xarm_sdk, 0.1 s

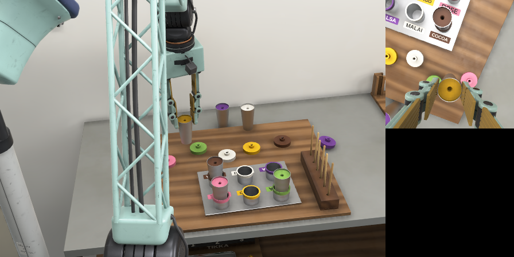R 644 109 176, 2 2 -100, -56 83 0, 45. Base. Camera -603 -329 1047, 78 26 -57, 27 -96 -7
arm.set_servo_cartesian([643.8, 108.8, 176.2, 179.8, 1.3, -145.8])
arm.set_gripper_position(218)
base.move(0.0, 0.0, 0.0)

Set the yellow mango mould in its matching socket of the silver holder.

arm.set_servo_cartesian([615.2, 66.3, 195.2, 180.2, -0.1, -140.3])
arm.set_gripper_position(201)
base.move(0.0, -0.2, 0.0)
